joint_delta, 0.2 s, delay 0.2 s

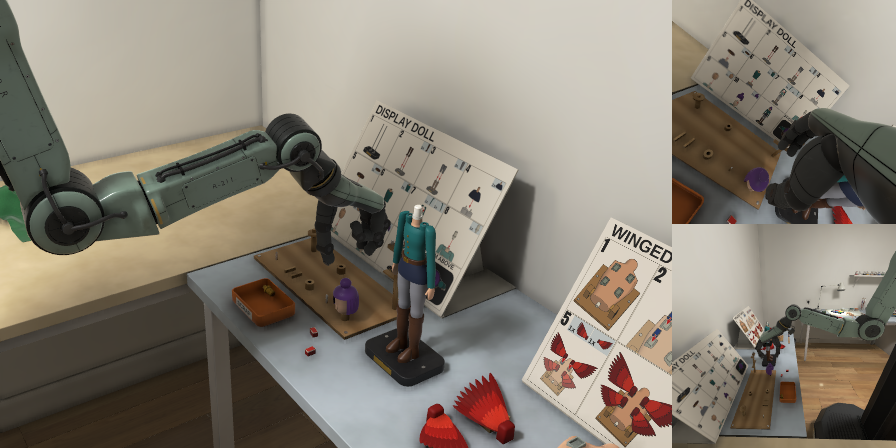R joints 3 7 98 6 -68 -10, 622 10 894, -1 0 -100, 99 12 -1, 57, tips 19 18 149, 31 94 149, 8 94 149, -13 48 79. Torso joints 762. Camera 33 -1038 1590, 42 77 -47, 89 -46 2

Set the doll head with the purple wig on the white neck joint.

R499493400505610488500t500500500i500500500r500501499
